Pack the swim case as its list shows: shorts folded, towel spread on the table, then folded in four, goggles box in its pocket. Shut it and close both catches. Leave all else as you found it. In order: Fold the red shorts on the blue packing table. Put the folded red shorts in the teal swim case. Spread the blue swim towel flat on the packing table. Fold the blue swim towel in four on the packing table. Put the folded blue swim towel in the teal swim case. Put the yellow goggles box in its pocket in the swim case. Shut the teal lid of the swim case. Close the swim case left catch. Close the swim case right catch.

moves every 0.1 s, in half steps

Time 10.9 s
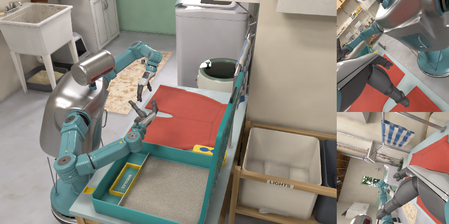C536 R461709559466462586583531547096t515488623i521606624m504606625e389733480 L456751643500600500550500586096t515512623i521394624m504394625e442719725

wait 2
R502498500500500502500
R512494500503502508500
R527484501511506518500
R547474502518508531500
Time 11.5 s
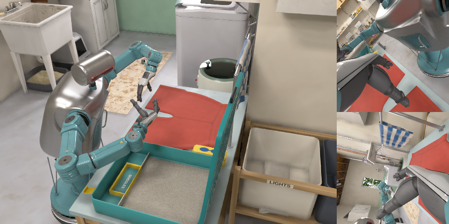C536 R463707559470457585581535546096t515488623i521606624m504606625e391733480 L456751643500600500550500586096t515512623i521394624m504394625e442719725

R565466501526510544500
R583462500534512555500
R599464499540514568500e543474513
R615470496546516579500
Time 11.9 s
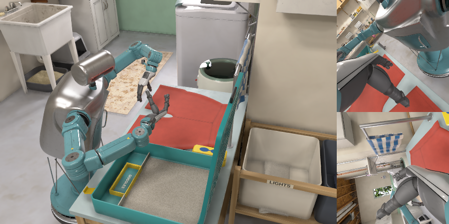C536 R481699558499432573568553551096t515488623i521606624m504606625e399729482 L456751643500600500550500586096t515512623i521394624m504394625e442719725

R623480495554516588500
R629496496559518595500
R628514498564520601500
R620532502569522604500
